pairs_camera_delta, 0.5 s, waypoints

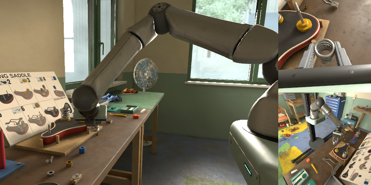R -184 117 730, -11 45 89, 99 2 11, 38. Base. Camera 313, 3 -99 -15

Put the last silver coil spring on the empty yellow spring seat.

position x=-21 y=-99 z=+19 rotation rx=+0.1 ry=-0.4 rz=+0.1 grip=-38
